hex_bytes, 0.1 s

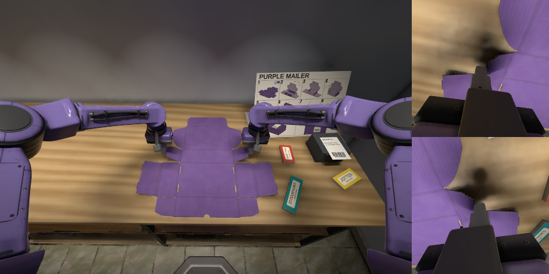R 191 609 437, 1 100 0, 100 -1 -1, 0. L -180 609 440, -1 100 0, 100 1 -1, 0. Base. Head 0 50. Camera 664, 0 77 64, 100 0 0

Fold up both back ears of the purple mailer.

800838866800800800FFF7FE7C9864800800800FFF800800800800800
